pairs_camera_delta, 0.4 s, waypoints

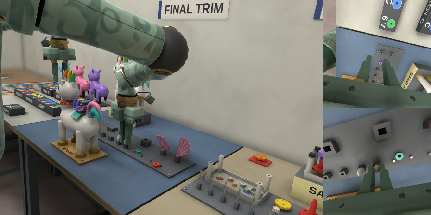R -119 107 812, -8 96 25, 73 23 -64, 12. L -413 -120 1006, -8 96 25, 67 -13 73, 25. Base. Camera 355, 8 -96 -25

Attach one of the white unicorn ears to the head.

R: position x=-4 y=-35 z=-9 grip=-11 | base forward=+0 left=+0 turn_left=+0.0
